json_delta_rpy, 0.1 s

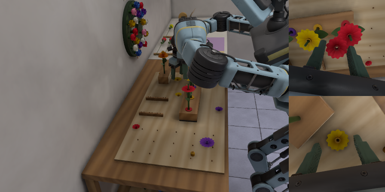R 564 -249 847, 10 -6 -99, -50 -86 1, 64. L 458 71 1023, 0 0 -100, 35 94 0, 41. Base. Camera 332 1062 1545, 28 -80 -53, -96 -26 -10

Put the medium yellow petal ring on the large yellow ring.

{"right": {"position": {"x": 0.0, "y": -1.0, "z": -4.0}, "grip": 0.48}, "left": {"position": {"x": -0.2, "y": 4.8, "z": -0.1}, "grip": 0.37}}
